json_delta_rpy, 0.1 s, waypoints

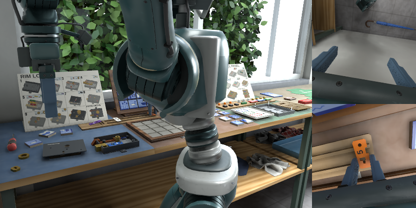R 286 -661 29, 0 0 -100, -71 -71 0, 25. L 252 299 319, -1 -1 -100, -64 76 0, 110. Base. Camera -84 737 452, 24 -94 -25, -97 -25 2

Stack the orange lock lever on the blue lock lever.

{"right": {"position": {"x": 0.1, "y": 3.9, "z": 21.1}, "rotation": {"roll": 0.1, "pitch": 0.1, "yaw": 0.6}, "grip": 0.00}, "left": {"position": {"x": 0.4, "y": 0.2, "z": -0.3}}, "base": {"forward": 0.2, "left": 0.2, "turn_left": 0.0}}
